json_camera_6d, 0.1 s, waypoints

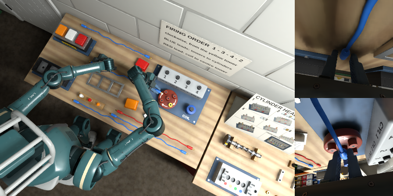R 57 -44 1154, 58 40 71, 45 -88 14, 14. L -348 -228 1277, -63 -18 76, -45 88 -16, 25. Base. Camera 1236, -1 -17 -99
{"right": {"position": [0.057, -0.044, 1.154], "rotation": [-0.683, -0.235, 0.692, 0.446, -0.884, 0.139], "gripper": 0.014}, "left": {"position": [-0.348, -0.228, 1.277], "rotation": [0.639, 0.439, 0.632, -0.447, 0.880, -0.160], "gripper": 0.025}, "base": [0.000, 0.000, 0.000]}

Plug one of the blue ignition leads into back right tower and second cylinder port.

{"right": {"position": [0.056, -0.044, 1.154], "rotation": [-0.679, -0.232, 0.696, 0.449, -0.882, 0.144], "gripper": 0.000}, "left": {"position": [-0.348, -0.227, 1.282], "rotation": [0.639, 0.440, 0.631, -0.449, 0.879, -0.159], "gripper": 0.025}, "base": [0.000, 0.000, 0.000]}
